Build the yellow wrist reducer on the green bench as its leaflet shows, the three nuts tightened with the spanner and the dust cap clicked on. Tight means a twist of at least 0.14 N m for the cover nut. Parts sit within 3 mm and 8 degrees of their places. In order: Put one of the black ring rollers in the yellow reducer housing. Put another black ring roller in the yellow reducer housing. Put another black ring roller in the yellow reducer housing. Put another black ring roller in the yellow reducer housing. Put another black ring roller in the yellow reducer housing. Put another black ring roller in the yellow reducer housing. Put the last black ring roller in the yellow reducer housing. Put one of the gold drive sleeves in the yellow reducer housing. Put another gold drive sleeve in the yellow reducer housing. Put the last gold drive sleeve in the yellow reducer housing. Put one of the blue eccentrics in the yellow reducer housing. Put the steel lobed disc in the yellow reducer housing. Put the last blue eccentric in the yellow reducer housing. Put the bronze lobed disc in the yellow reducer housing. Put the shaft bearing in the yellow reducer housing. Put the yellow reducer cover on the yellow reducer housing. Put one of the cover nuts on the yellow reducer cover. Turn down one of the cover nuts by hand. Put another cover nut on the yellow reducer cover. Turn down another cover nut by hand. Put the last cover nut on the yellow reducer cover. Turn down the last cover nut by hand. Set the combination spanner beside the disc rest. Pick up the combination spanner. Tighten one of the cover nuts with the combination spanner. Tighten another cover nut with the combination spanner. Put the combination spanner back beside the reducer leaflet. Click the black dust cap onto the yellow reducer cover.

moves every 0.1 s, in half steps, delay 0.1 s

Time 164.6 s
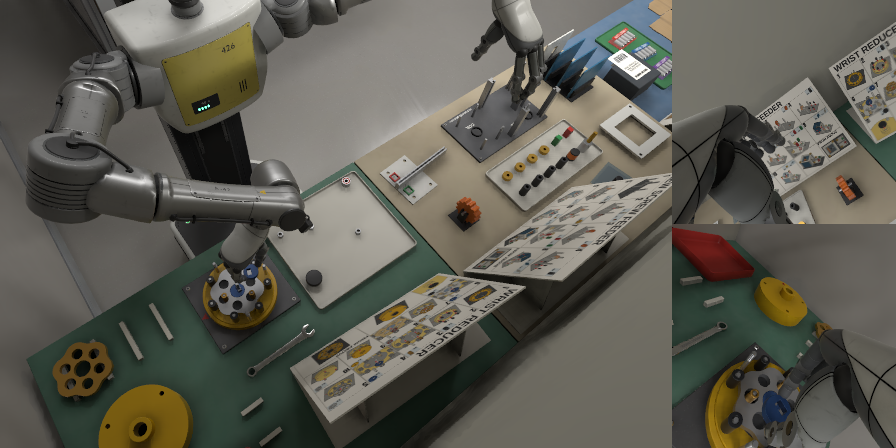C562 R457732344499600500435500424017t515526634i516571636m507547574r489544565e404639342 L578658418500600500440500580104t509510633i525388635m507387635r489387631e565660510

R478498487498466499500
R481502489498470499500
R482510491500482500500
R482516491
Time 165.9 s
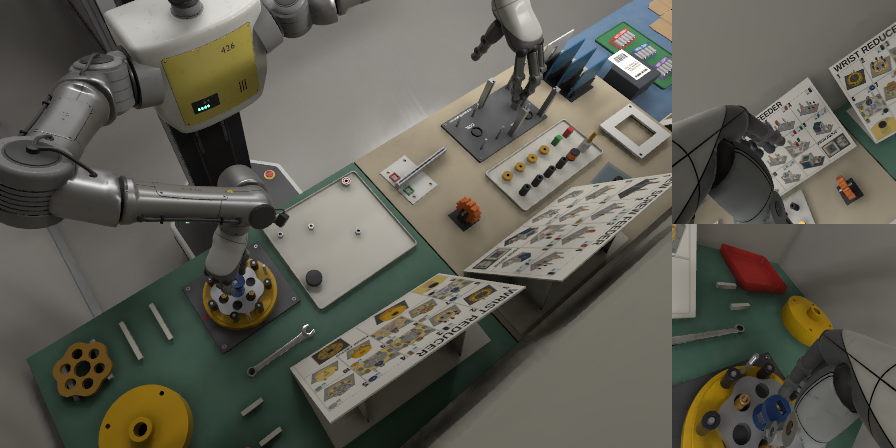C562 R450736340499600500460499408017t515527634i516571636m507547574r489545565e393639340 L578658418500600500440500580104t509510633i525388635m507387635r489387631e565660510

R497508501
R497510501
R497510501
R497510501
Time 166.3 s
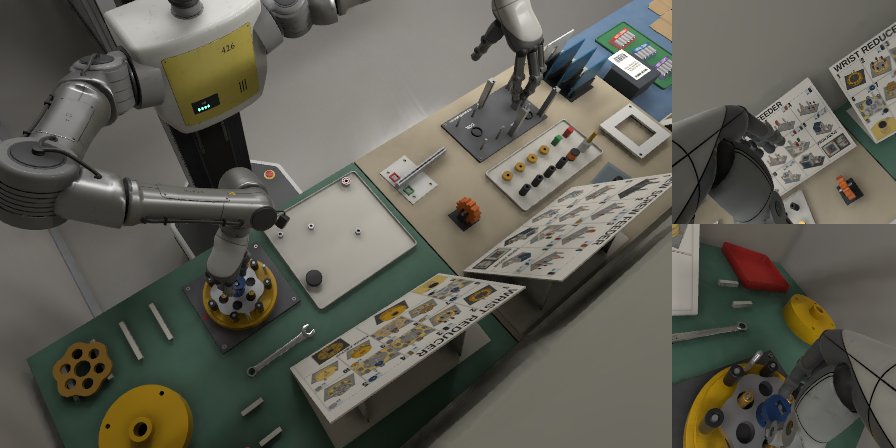C562 R451739340499600500460499408016t515527634i516572636m507547574r489545565e395640340 L578658418500600500440500580104t509510633i525388635m507387635r489387631e565660510

R497508501
R497508501
R497508501
R497510501
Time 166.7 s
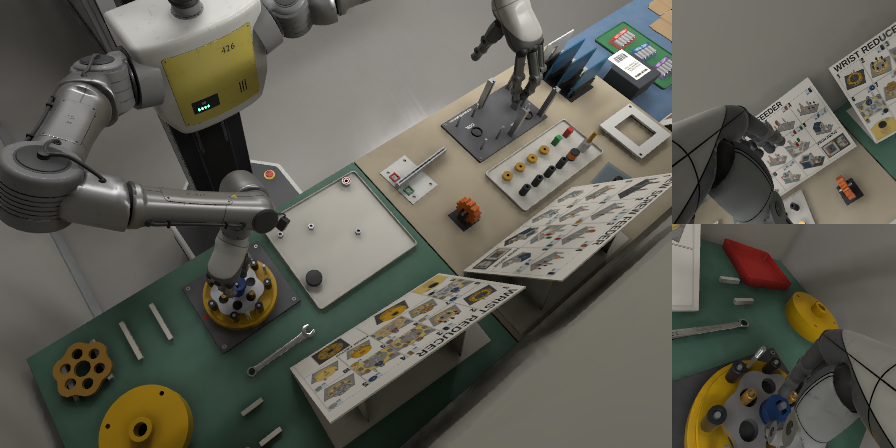C562 R451741340499600500460499408016t515527634i516572636m507547574r489545565e395641339 L578658418500600500440500580104t509510633i525388635m507387635r489387631e565660510

R497510501
R497510501
R497508501
R497508501
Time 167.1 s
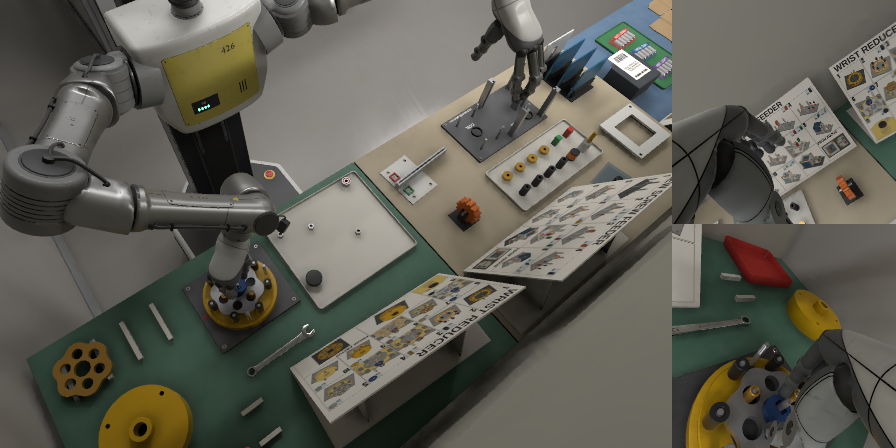C562 R451743340499600500460499408016t515527634i516572636m507547574r489545565e396643339 L578658418500600500440500580104t509510633i525388635m507387635r489387631e565660510

R497508501
R497508501
hold
hold
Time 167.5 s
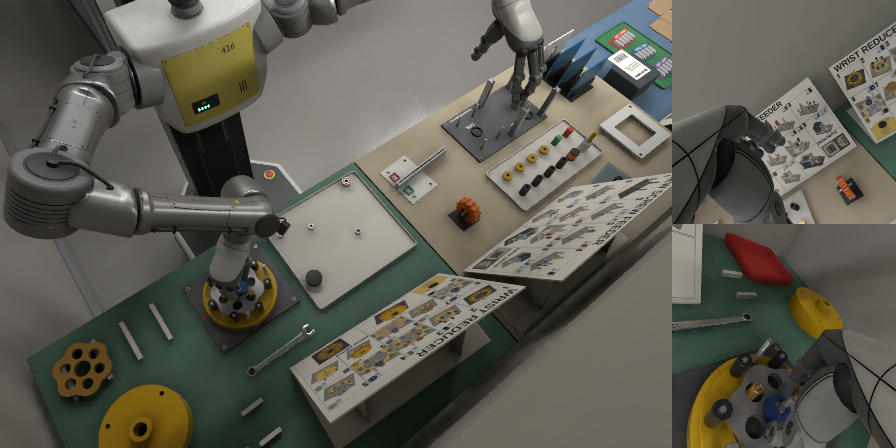C562 R451745340499600500460499408016t515527634i516572636m507547574r489545565e397644338 L578658418500600500440500580104t509510633i525388635m507387635r489387631e565660510

hold
Rt500502499i500497499
Rt500499500i500499500
Ri500501500
hold
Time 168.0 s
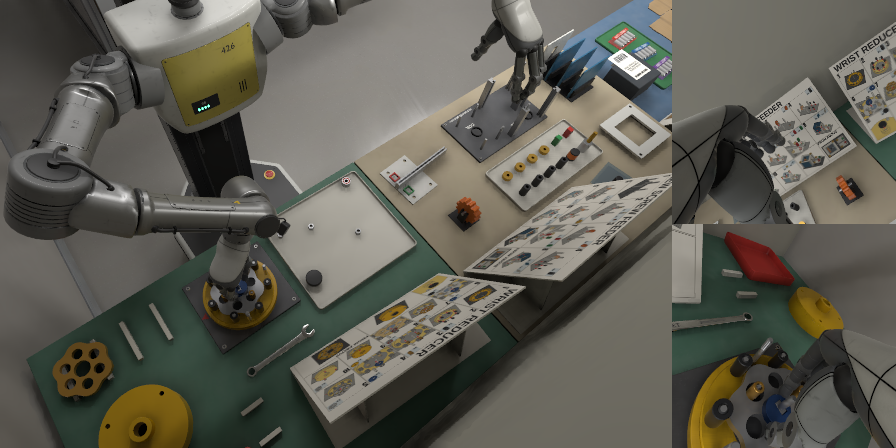C562 R451745340499600500460499408018t514526634i516572636m507547574r489545565e397644338 L578658418500600500440500580104t509510633i525388635m507387635r489387631e565660510

Rt500499500i500501500
Ri500501500
Rt500498500i500502500
Ri500502500
Rt500501500i500502500m500500502r500499503
Rr500499504
R497488501m500501503r500499505
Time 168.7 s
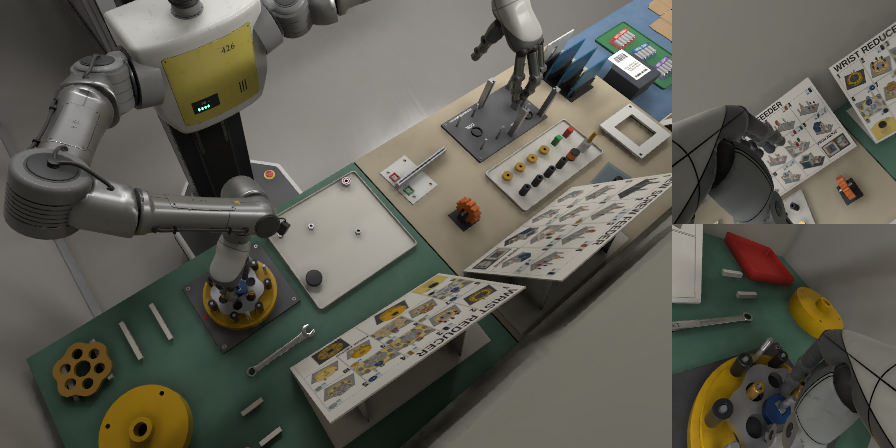C562 R451745340499600500460499408021t514525634i516576636m507547575r489544567e397644338 L578658418500600500440500580104t509510633i525388635m507387635r489387631e565660510

R497470501m500500502
R489446498t500498500i500502500m499500502
R475428492500498500500t499494500i500505500m499500502r500500501
R452434478500492500500t499491500i500508500m500500502e423462512
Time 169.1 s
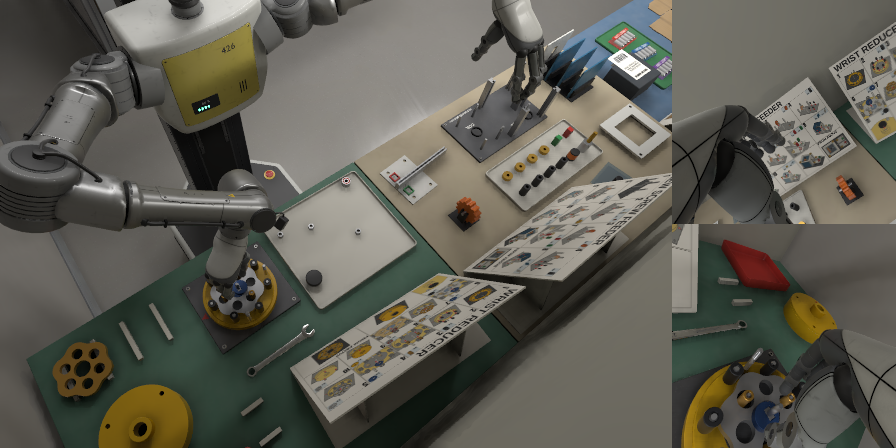C562 R450737339499600499460499408022t514524634i516577636m507547578r489543571e394641339 L578658418500600500440500580104t509510633i525388635m507387635r489387631e565660510

R427464465500484500500t498490500i500510500m500500502e397478508
R410488455500478500500t498489499i500511499e378498505
R402498453500476500500t498489499i500511499e366510510
R401500452500478500500t498489500i500511500e363518518
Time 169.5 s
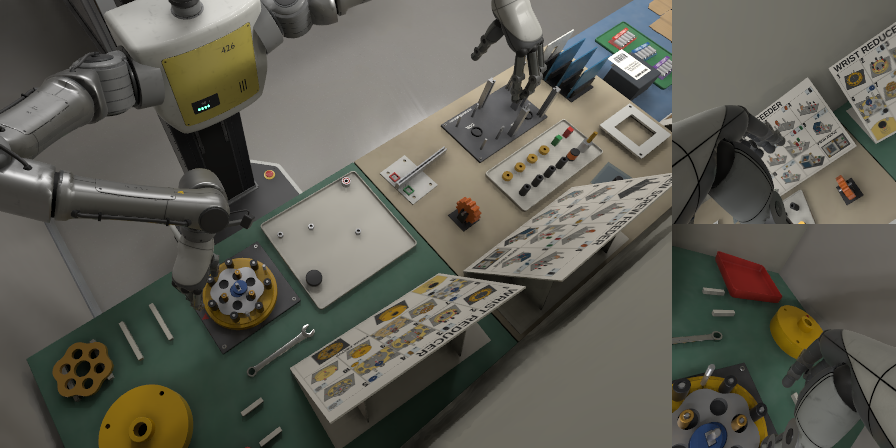C562 R435730332500600500472500404041t512512634i516590635m507547580r489543571e373636341 L578658418500600500440500580104t509510633i525388635m507387635r489387631e565660510

R401500452500478500500t498489500i500511500e363522529
R402498453500480500500t499492500i500508500
R401498454498480499500
R402498453498478499500
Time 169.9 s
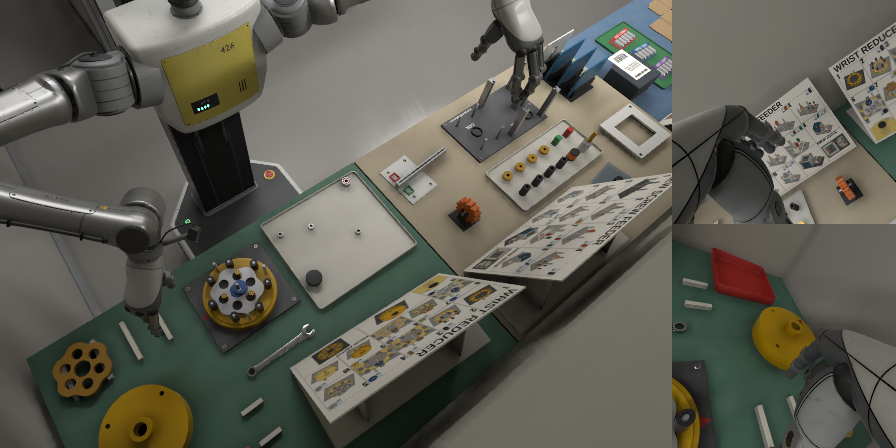C562 R414731321500600500488500401060t510499634i516603635m507547580r489543571e343640347 L578658418500600500440500580104t509510633i525388635m507387635r489387631e565660510

R401500452500478500500t500499500
R401500452500480500500
R401500454498480499500
R406500455498476499500
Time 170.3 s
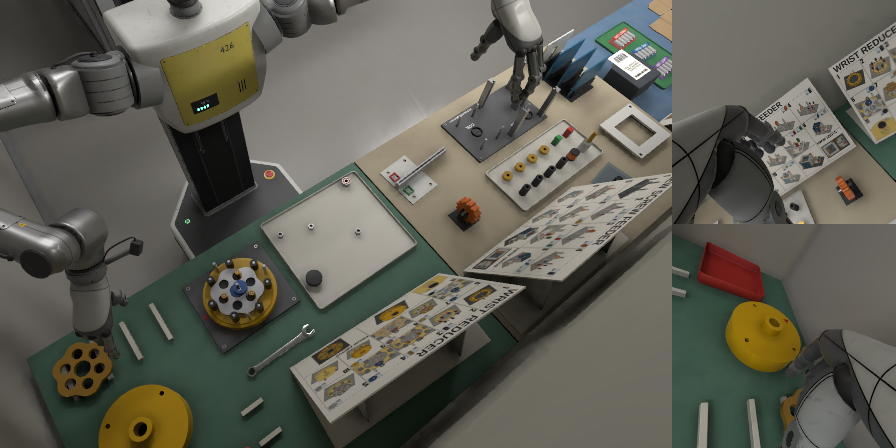C562 R391731310500600500506500400061t510498634i516604635m507547580r489543571e311654365 L578658418500600500440500580104t509510633i525388635m507387635r489387631e565660510

R411504458500474500500
R426518464500478500500
R442540472
R462552482
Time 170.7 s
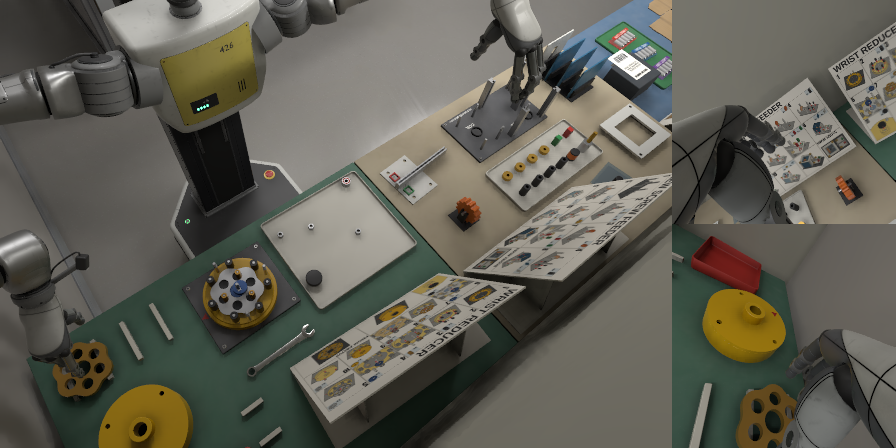C562 R375735302500600501520500402061t510498634i516604635m507547580r489543571e302659375 L578658418500600500440500580104t509510633i525388635m507387635r489387631e565660510

R481550493
R494536499
R498516503
hold
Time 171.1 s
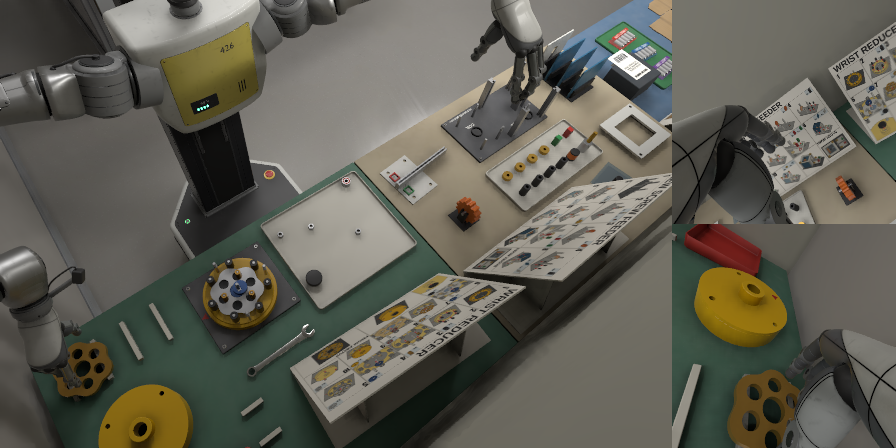C562 R373744300500600501520501402061t510498634i516604635m507547580r489543571e303659374 L578658418500600500440500580104t509510633i525388635m507387635r489387631e565660510

hold
hold
hold
hold
R503498502
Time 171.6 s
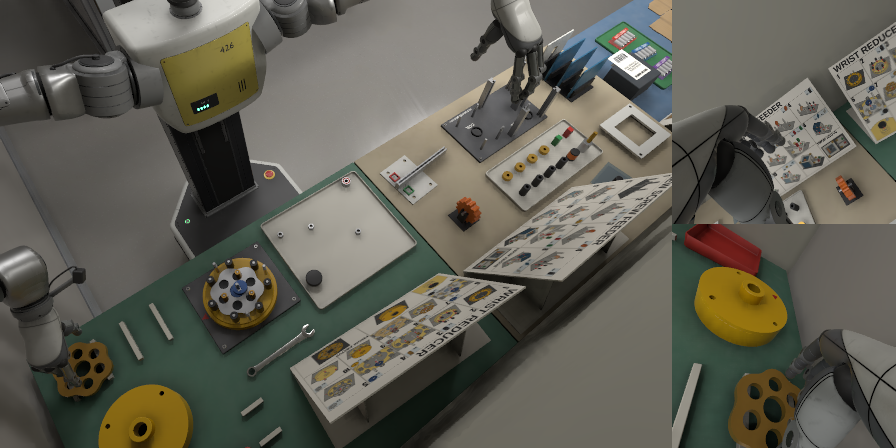C562 R373743300500600500520500402061t510498634i516604635m507547580r489543571e303659374 L578658418500600500440500580104t509510633i525388635m507387635r489387631e565660510

hold
hold
hold
R501498503500512500500
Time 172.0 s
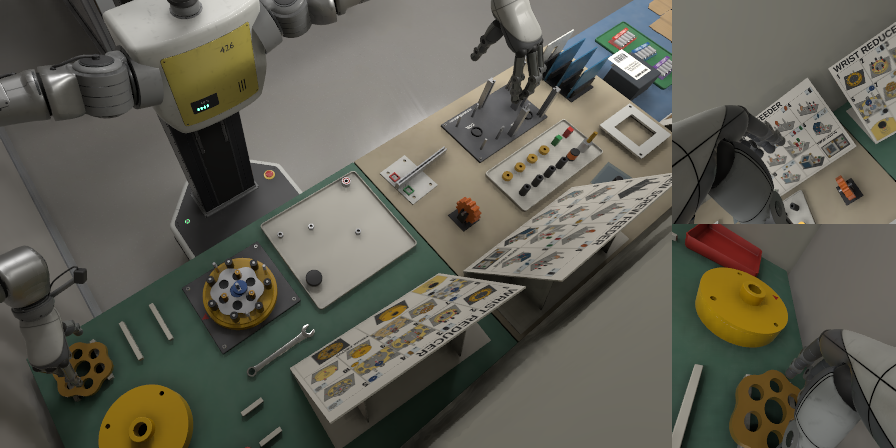C562 R373743300500600500520500402061t510498634i516604635m507547580r489543571e303659373 L578658418500600500440500580104t509510633i525388635m507387635r489387631e565660510

R502496501500526500500
R502496501497534501500
R502496501497536501500
R502498501499534502500
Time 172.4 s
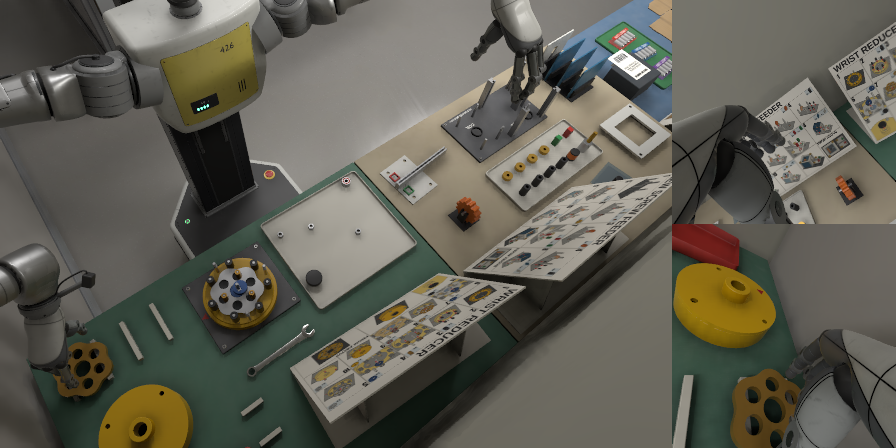C562 R374743300501600499501499400061t510498634i516604635m507547580r489543571e305658371 L578658418500600500440500580104t509510633i525388635m507387635r489387631e565660510

R500498500499534502500
R500498500499534502500
R502496501500534500500
R502496501502534501500
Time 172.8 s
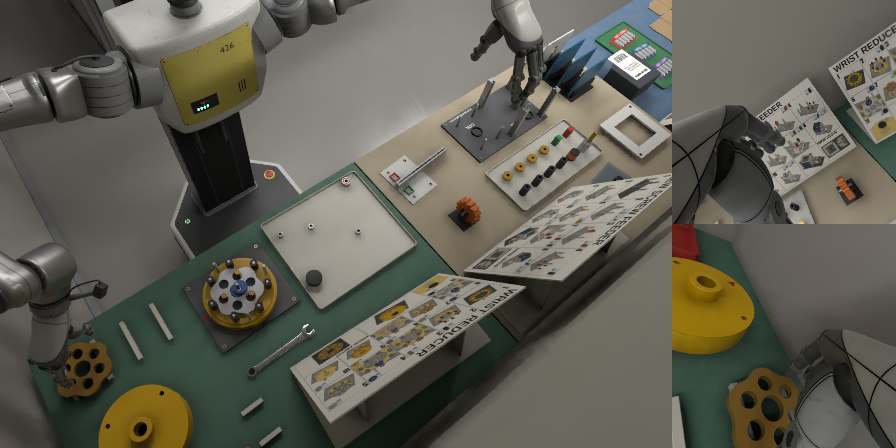C562 R374743300501600499473499404061t510498634i516604635m507547580r489543571e311655365 L578658418500600500440500580104t509510633i525388635m507387635r489387631e565660510

R502498501501534503500
R502498501499534502500
R502498501499530502500
R502498501500520500500
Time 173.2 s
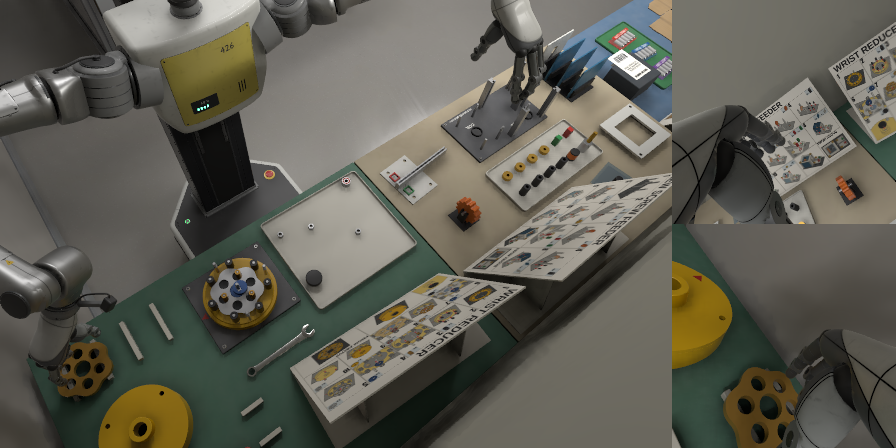C562 R374743300500600499453499412061t510498634i516604635m507547580r489543571e316654360 L578658418500600500440500580104t509510633i525388635m507387635r489387631e565660510

hold
hold
hold
hold
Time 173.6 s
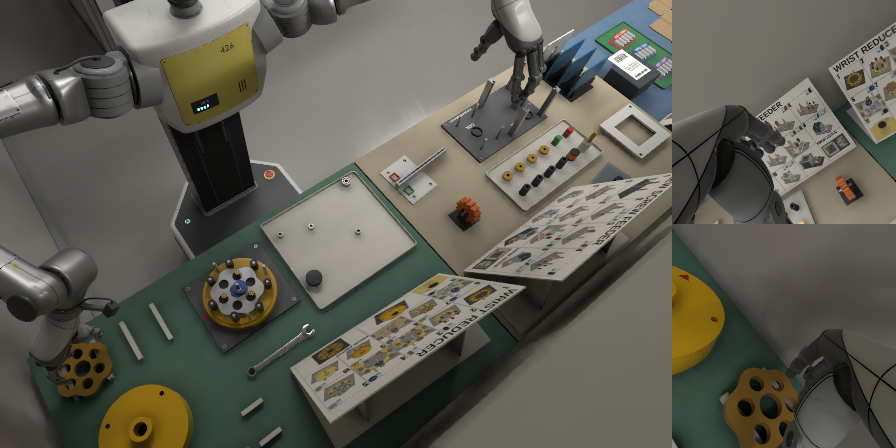C562 R375743300500600499448499415061t510498634i516604635m507547580r489543571e318653358 L578658418500600500440500580104t509510633i525388635m507387635r489387631e565660510

R499498502
R496498502
hold
hold
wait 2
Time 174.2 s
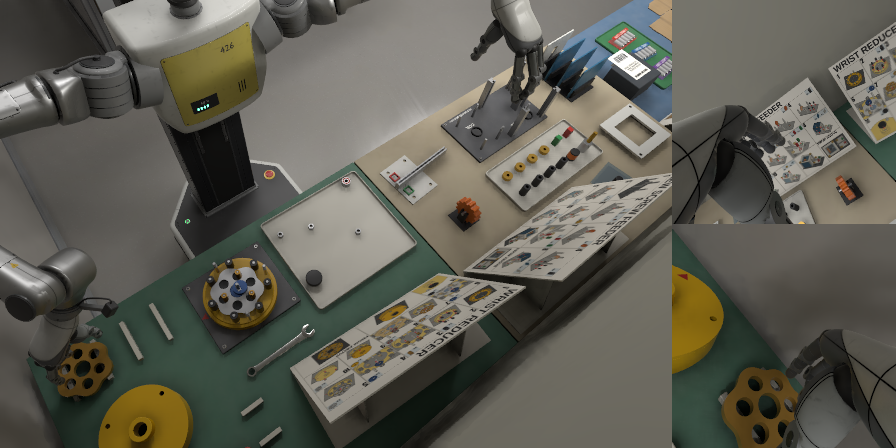C562 R374743300500600499448499414061t510498634i516604635m507547580r489543571e318653358 L578658418500600500440500580104t509510633i525388635m507387635r489387631e565660510

R500512500
R500526500
R499534502e523498481
R501532503499500502500
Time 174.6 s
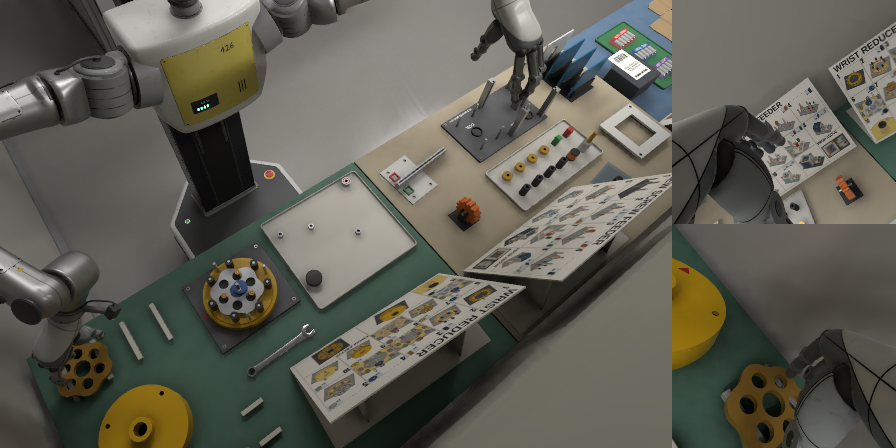C562 R374748299500600499448499414061t510498634i516604635m507547580r489543571e320653356 L578658418500600500440500580104t509510633i525388635m507387635r489387631e565660510

R501528503
R499524502500500500500
R499514502
hold
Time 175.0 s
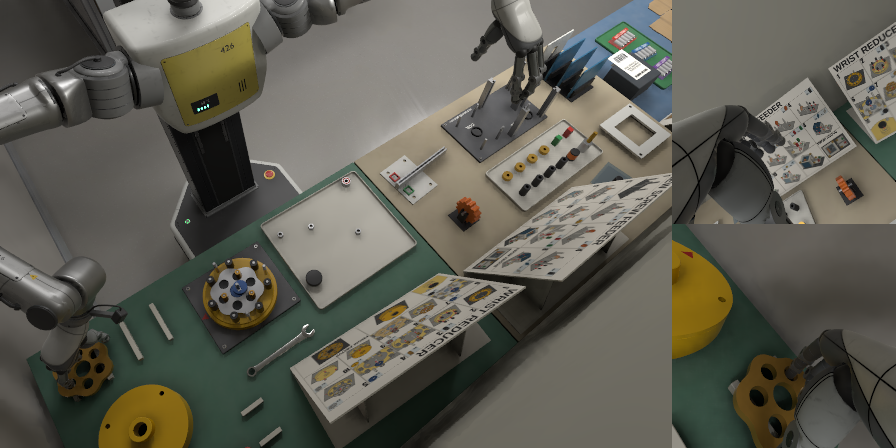C562 R374753299499600499448499414061t510498634i516604635m507547580r489543571e323654354 L578658418500600500440500580104t509510633i525388635m507387635r489387631e565660510

hold
Rt500502500i500498500
Rt501505500i500494500
hold
Rt500501500i500493500
Rt500499500i500493500
Ri500493500
Rt500502501i500497501
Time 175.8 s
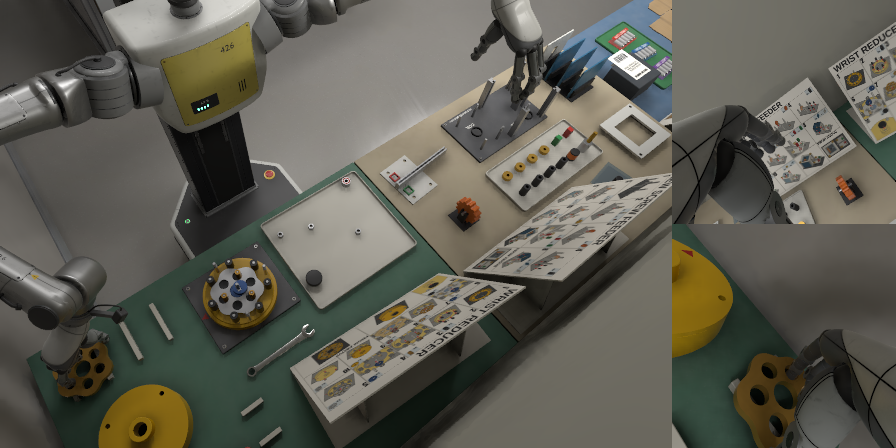C562 R374753299499600499448498414057t510500634i516597635m507547580r489543571e323654354 L578658418500600500440500580104t509510633i525388635m507387635r489387631e565660510

Rt501520500i501480500m500500499r500500498
Rt502539497i503463496m500500496r500500497
Rt504551491i505450489r500500497
R499496502t504549491m500500497r500500497
R499484502t504549491i505450488m500500497r500500497
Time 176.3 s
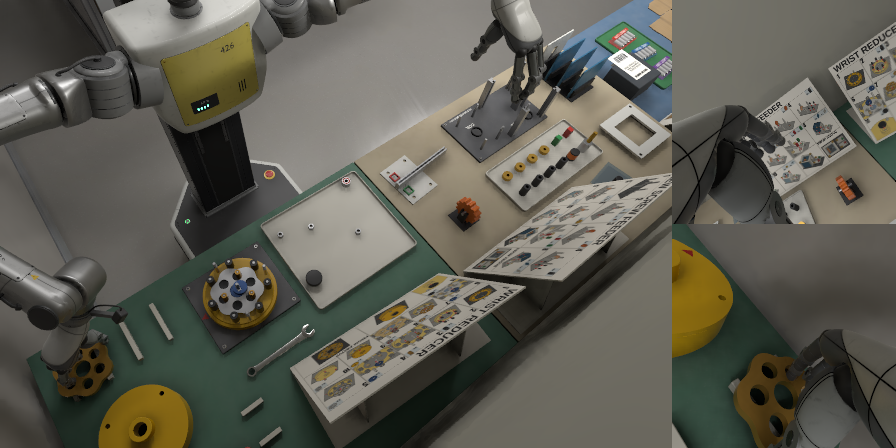C562 R374753300499600499448499415052t511504634i516596635m507547576r489543568e323654354 L578658418500600500440500580104t509510633i525388635m507387635r489387631e565660510

R499468502t503548491m500500497r500500497
R501446503t503548491i504449488m500500497r500500497
R502424504t503548491m500500497r500501497
R511416509t503547491m500500497r500501497
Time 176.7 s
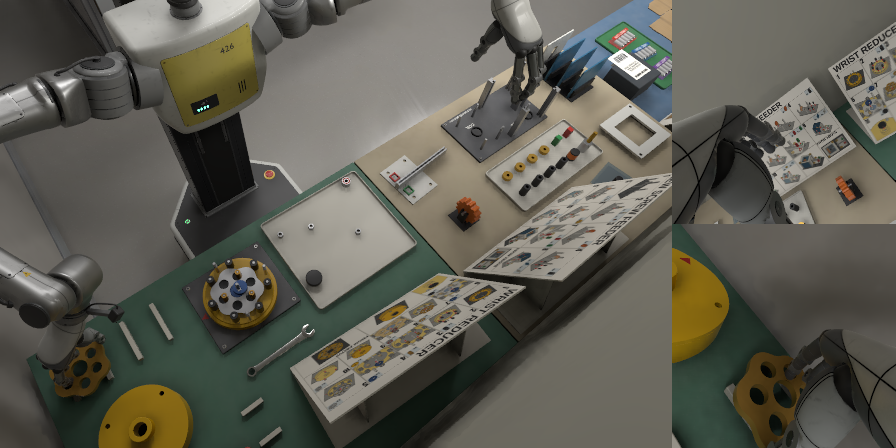C562 R374748299499600499448499414051t511505634i519597635m507547573r489543565e320653356 L578658417500600500440500580104t509510633i525388635m507387635r489387631e565660510

R524422514500498500500t504547491m500500497
R543444526500492500500t504547491m500501497r500501498
R560466536499484502500t504547491
R568484541499482502500t504547491r500502499e538480476
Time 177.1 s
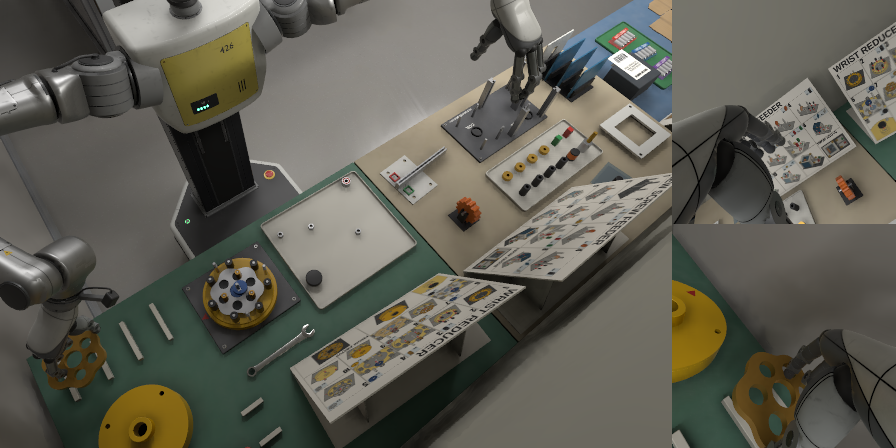C562 R379734302500600499450499413051t511505634i520597635m507548569r489545562e317652359 L578658418500600500440500580104t509510633i525388635m507387635r489387631e565660510

R570492542500482500500t504547491e544476473
R571494545500482500500t505547491
R571494545500484500500t505547491
R569496544500484500500t505547491
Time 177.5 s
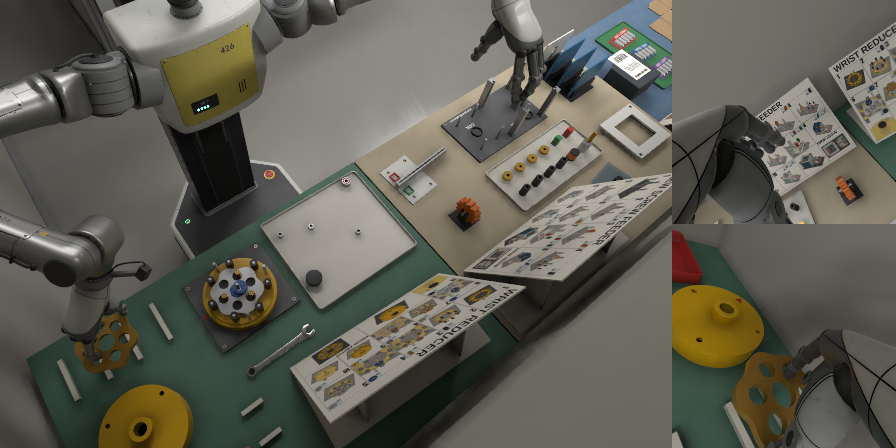C562 R393732311499600499462499407052t511505634i520597635m507548568r489546561e325648355 L578658418500600500440500580104t509510633i525388635m507387635r489387631e565660510

R570496542500484500500t506547491
R569496544500484500500t506547491
R569494544500484500500t506547491
R569494544500484500500t506547491e569480474
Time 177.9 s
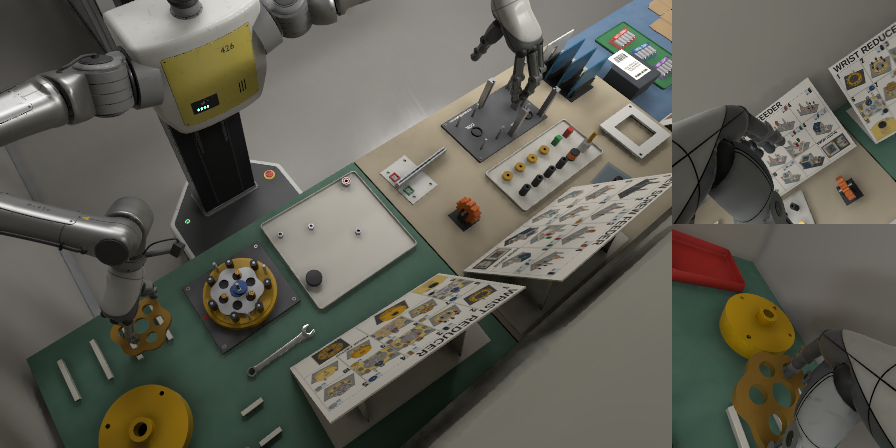C562 R410732321499600499474499403052t511505634i520597635m507548568r489547561e340644347 L578658418500600500440500580104t509510633i525388635m507387635r489387631e565660510

R570494542501484498500t507547491e572478478
R570494542501482498500t507547491
R569494544498482499500
R569496544498484499500
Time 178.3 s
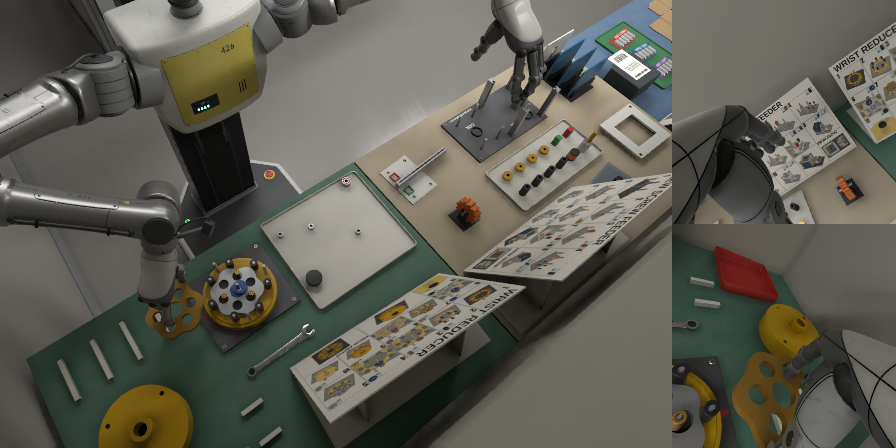C562 R425732329499600499486499401052t511505634i520597635m507548568r489547561e356640342 L578658418500600500440500580104t509510633i525388635m507387635r489387631e565660510

R570496542500484500500
R568496541500484500500
R567494543500484500500e579490494
R564496541501484498500e574490498
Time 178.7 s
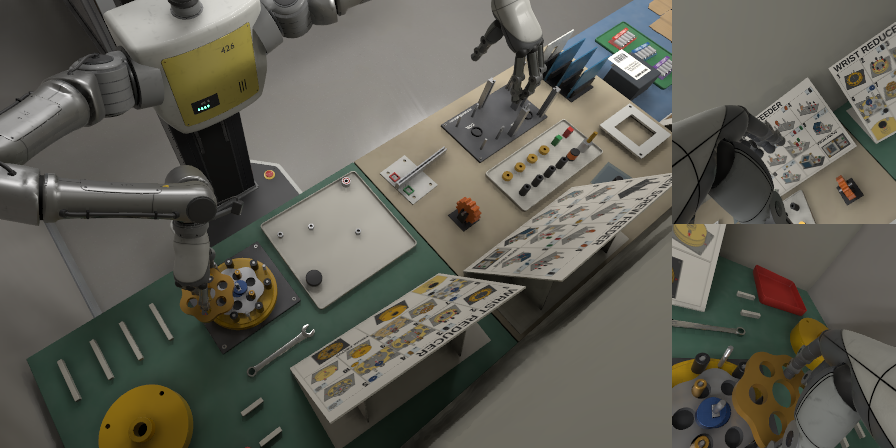C562 R440733338499600499498499400052t511505634i520597635m507548568r489547561e372638340 L578658418500600500440500580104t509510633i525388635m507387635r489387631e565660510

R557498537499484497500
R537508524
R518516513
R504512505t510547491
